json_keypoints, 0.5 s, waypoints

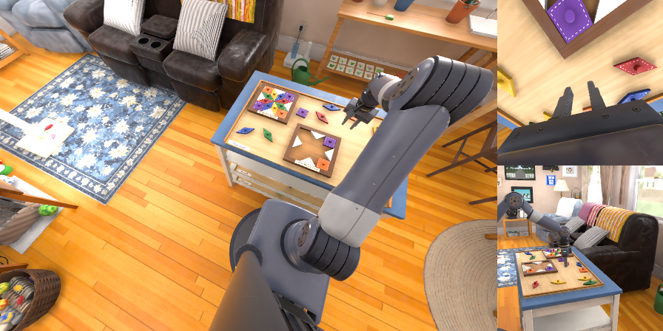R 635 -38 65, 7 -2 -100, 26 97 0, 31. Base. Head 25 66. Camera -4 178 693, 37 17 -91, 42 -91 0
{"arm": {"points": [626.8, -34.9, 184.7, 628.9, -62.3, 65.1, 641.9, -13.3, 64.9]}, "base": [0.0, 0.0, 0.000], "head": [0.435, 1.152]}

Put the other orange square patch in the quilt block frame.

{"arm": {"points": [729.4, -53.7, 170.3, 737.7, -83.0, 51.4, 750.7, -34.0, 51.1]}, "head": [0.433, 1.150]}
